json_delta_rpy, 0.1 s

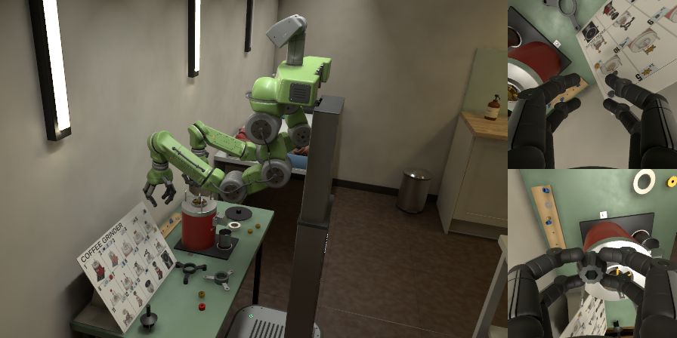R 422 -63 971, 1 1 -100, -100 9 -1, 16, tips 19 -17 130, 18 15 131, -18 16 131, -18 -17 131. L 471 203 1020, 10 -10 -99, 69 72 0, 30, tips 19 23 147, 18 -23 146, -18 -23 147, -18 23 147. Base. Camera -216 1537 1811, 21 -89 -40, -96 -26 7

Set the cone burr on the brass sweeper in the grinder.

{"right": {"position": {"x": -10.4, "y": 18.7, "z": 4.9}, "rotation": {"roll": -0.1, "pitch": -0.2, "yaw": 1.4}, "grip": 0.01}}
